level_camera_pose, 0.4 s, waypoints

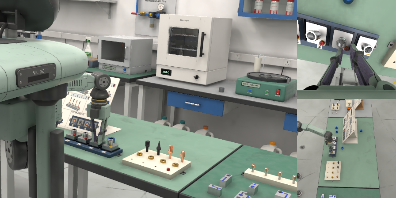R -178 526 1520, 0 100 0, 95 0 -33, 21. Base. Camera 584, 1 22 98, 100 -7 0
R456632630500600500595500467021 B500500500

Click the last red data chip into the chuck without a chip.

R455629630500600500595500467021
